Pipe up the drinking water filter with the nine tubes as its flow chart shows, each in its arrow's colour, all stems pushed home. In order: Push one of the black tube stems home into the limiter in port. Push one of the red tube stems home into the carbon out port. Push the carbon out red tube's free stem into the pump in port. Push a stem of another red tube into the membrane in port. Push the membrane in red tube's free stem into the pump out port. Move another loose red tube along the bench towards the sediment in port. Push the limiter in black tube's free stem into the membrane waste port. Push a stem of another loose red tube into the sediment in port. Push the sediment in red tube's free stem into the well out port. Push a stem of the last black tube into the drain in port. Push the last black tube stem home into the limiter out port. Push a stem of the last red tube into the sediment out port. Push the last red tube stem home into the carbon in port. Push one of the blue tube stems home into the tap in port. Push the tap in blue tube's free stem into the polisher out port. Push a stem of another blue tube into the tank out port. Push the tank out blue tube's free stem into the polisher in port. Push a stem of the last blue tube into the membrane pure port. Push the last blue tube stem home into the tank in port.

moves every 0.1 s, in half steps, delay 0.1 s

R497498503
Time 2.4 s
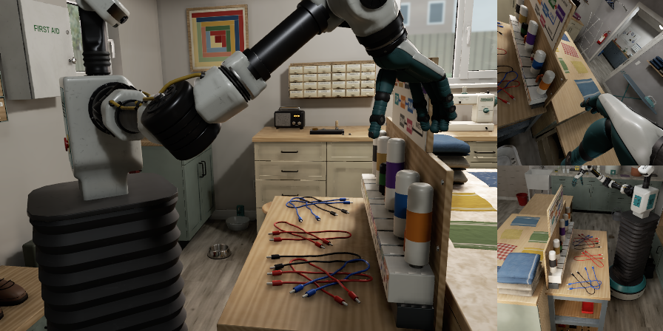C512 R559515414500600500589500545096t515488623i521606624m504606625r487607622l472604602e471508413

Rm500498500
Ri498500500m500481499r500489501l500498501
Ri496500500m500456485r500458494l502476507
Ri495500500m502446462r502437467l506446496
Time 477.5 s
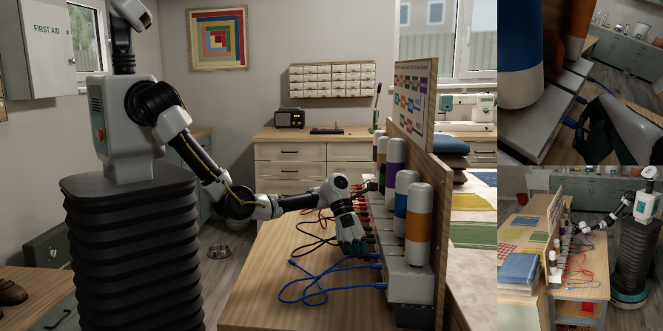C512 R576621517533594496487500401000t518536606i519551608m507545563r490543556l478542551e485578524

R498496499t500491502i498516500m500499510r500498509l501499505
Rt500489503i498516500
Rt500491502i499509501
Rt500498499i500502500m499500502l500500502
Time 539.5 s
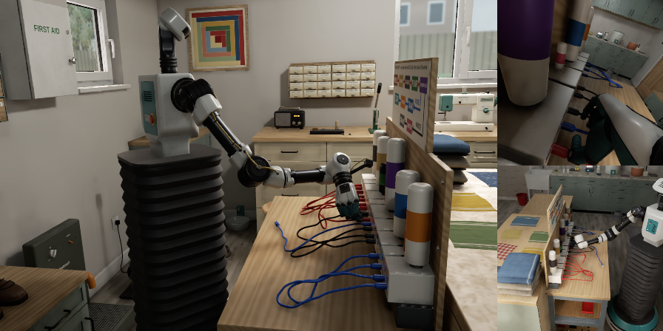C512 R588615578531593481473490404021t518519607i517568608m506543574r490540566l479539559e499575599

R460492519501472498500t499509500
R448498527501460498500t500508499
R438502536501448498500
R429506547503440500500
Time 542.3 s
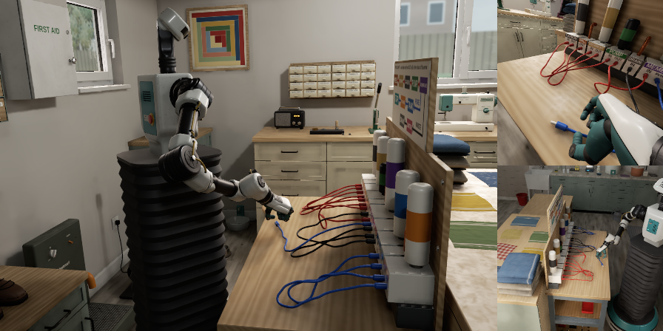C512 R523629623495590542599498515013t517527606i517567608m506543574r490540566l479539559e445555549

R501542530497500500500t500501500i500499500m499500500r500500501
R501546527496500502500t500504499i501494498m500500499r500500499l500501499
R500542518t500500501i500502501m500500501r500500501l501500500
R501534511497500500500
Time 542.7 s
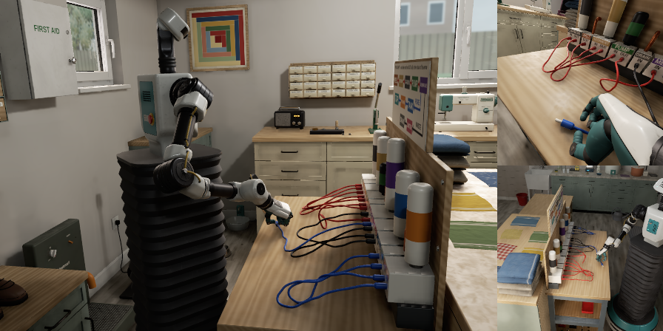C512 R523636627495591541599498515009t517529606i518564607m506543574r490540566l478539559e438567560

R500518506m500500501l500500501
R500506503
hold
Rt500499501
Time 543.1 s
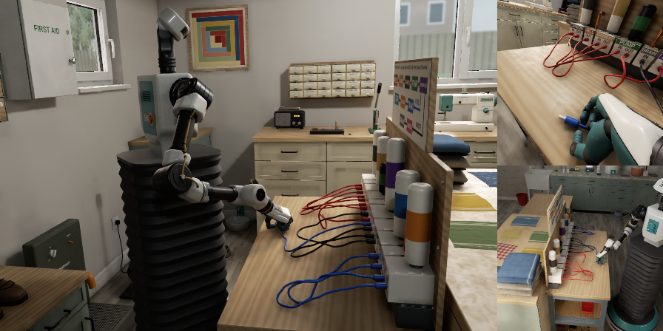C512 R523640629495592540599499515010t518529606i518566608m506543575r490540566l478539560e436571565

hold
Rt500504501i500495500
hold
Ri500495500
Ri500495500
Rt499502500i501495500
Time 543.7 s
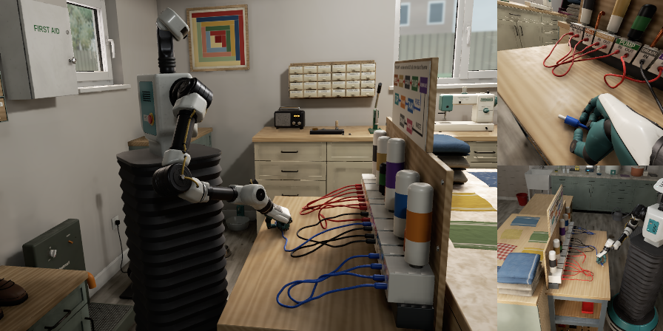C512 R522640629495592540599499515005t518532606i518561608m506543574r490540566l478539560e436571565

Rt499498500i501495500
Rt499497500i501495500
Ri500495500
Rt499499501i500498500
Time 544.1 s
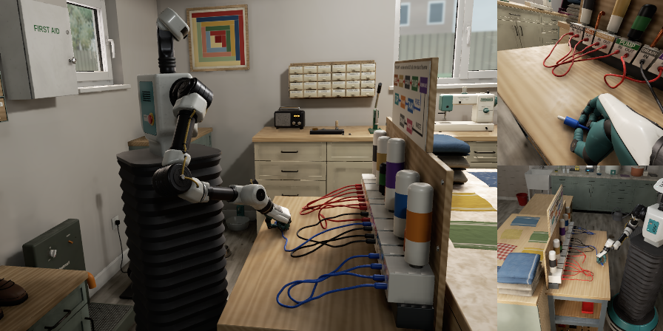C512 R523640629495592540599499515002t518532605i519555608m506543574r490540566l478539560e436571565

Rt500510497i501492495m500500498r500500498l501500498
Rt502521490i504484488m500500497r500500497l501500497
Rt503527483i506478481m500500497r500500497
Rt503525483i506478481m500500497r500500497l501500497
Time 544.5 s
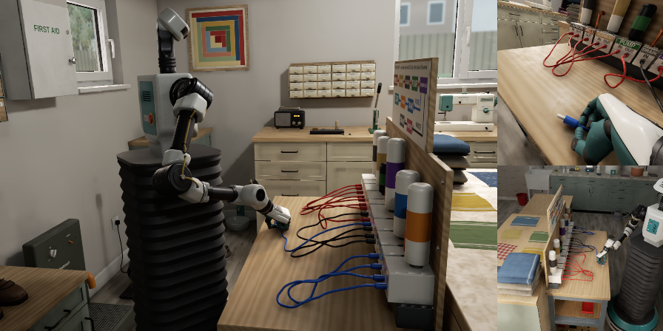C512 R522640629495592540599499515000t518536605i519552607m506543572r490540565l479539558e436571565

Rt503525483i506477481m500500497r500500497
Rm500500497r500500497l501500498
Rm500500497r500500497l500500498
Ri506476481m500500497l500500498
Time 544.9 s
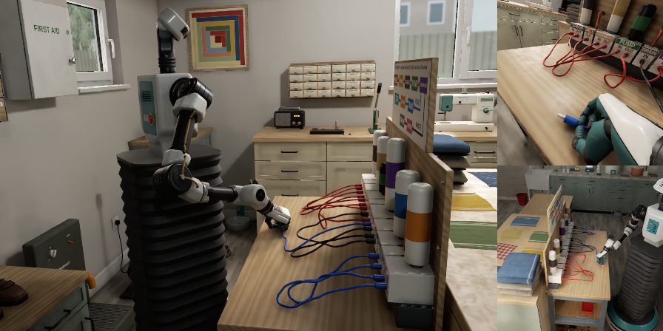C512 R522640629495592540599499515000t518537605i519553607m506543569r490540561l479539555e436571565

Rt503525482m500500497r500501497l500500498
Ri506476480m500500497l500501498
hold
R500488503m500501498r499501499l500501499
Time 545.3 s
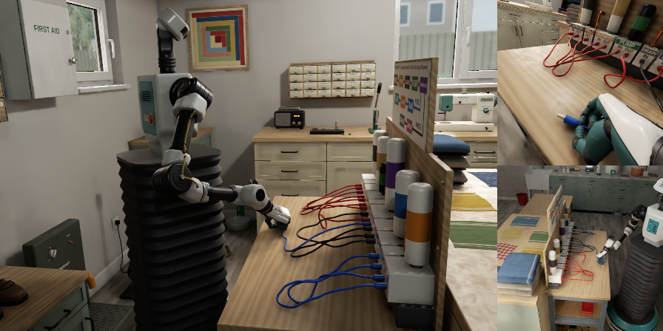C512 R522640629495592540599498515000t518537605i519553607m507543565r490540558l479540552e436571565

R500468503l500501499
R504444495497508497500t503524483i506476481m500501499r500501499
R508432481490518494500t503520487i505479485m500501498r500501498l500501499
R516434466479532490500t502517490i504482488r500501498l500501498
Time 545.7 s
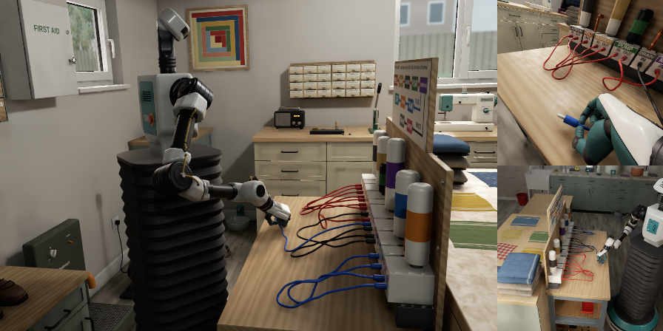C512 R523635628496592539599498514000t518537605i519553607m507544563r490541557l478541551e437569562

R523446454472544487500t502516491i504484489l500501499
R530458447466552487500t502518489i504481487r500502499
R530466444465556489500t503521486i505479484m500500501r500501500
R531468442462558492500t503524484i506477482l500500501
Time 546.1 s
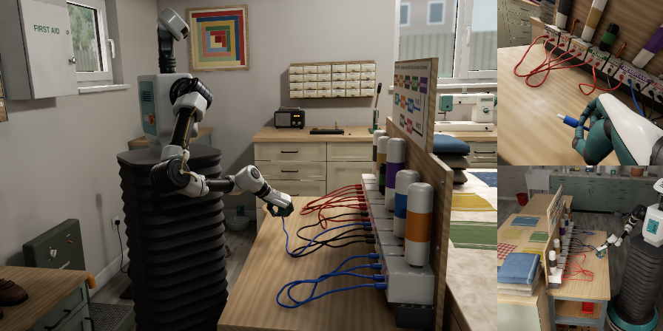C512 R527625619511597524599492489000t518537606i519552608m507545561r490543555l478542550e435567561

R532470438463560494500t503526481i506476479
R536472430463560497500t504527480i507475478
R538472422466558497500
R541470409467560498500
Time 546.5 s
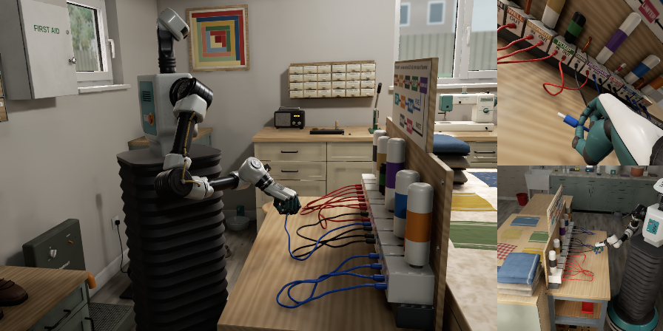C512 R533620606519598495588481457000t518537606i519552608m507545562r490543555l478542551e437577572

R545470394471558497500
R550470380475554492500
R548476373481544489500
R551482370490540487500
